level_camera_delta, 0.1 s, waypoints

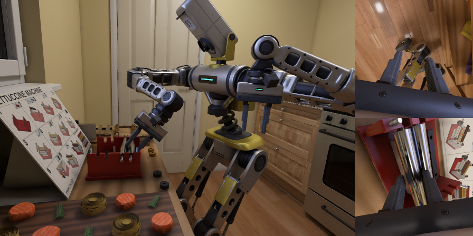R -141 265 699, -62 78 -11, -76 -63 -15, 30. L 218 144 569, 0 100 0, -95 0 30, 40. Base. Camera 341, 1 22 98, 100 -5 0

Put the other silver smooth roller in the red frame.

R499501500499500500501 L499500500 B500500500
